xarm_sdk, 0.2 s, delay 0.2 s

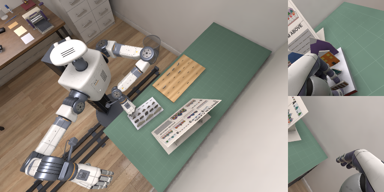R 402 -478 1164, 0 0 -100, 100 0 0, 96, tips 15 -12 123, 21 106 124, 4 106 125, -13 107 122, -28 104 102. L 360 -118 831, 8 -5 -100, -88 47 -9, 3, tips 15 -34 124, 15 -61 125, 7 -44 65, -10 -42 58, -22 -41 53. Base. Camera 629 -346 1877, -19 35 -92, 94 32 -8
right.set_servo_cartesian([401.8, -478.3, 1164.2, -180.0, 0.0, 90.0])
right.set_gripper_position(850)
right.move_thumb(14.9, -11.9, 123.1)
right.move_index(21.1, 105.6, 124.2)
right.move_middle(3.9, 106.2, 125.3)
right.move_ring(-12.6, 106.7, 121.6)
right.move_little(-28.1, 104.4, 102.2)
left.set_servo_cartesian([359.5, -117.5, 831.3, -174.7, -0.7, -118.0])
left.set_gripper_position(29)
left.move_thumb(14.8, -34.3, 124.2)
left.move_index(15.5, -60.5, 125.4)
left.move_middle(6.8, -44.4, 65.1)
left.move_ring(-9.7, -41.8, 58.3)
left.move_little(-21.9, -40.7, 52.8)
base.move(0.0, 0.0, 0.0)

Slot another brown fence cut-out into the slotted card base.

right.set_servo_cartesian([401.6, -478.2, 1164.3, -180.0, 0.0, 90.0])
left.set_servo_cartesian([362.0, -114.4, 851.4, -174.7, -0.7, -118.0])
left.set_gripper_position(37)
left.move_thumb(14.9, -33.1, 124.7)
left.move_index(15.7, -61.1, 125.9)
left.move_middle(5.8, -44.5, 72.1)
left.move_ring(-9.8, -40.2, 65.6)
left.move_little(-21.0, -39.1, 59.1)
base.move(-0.1, -0.1, 0.0)
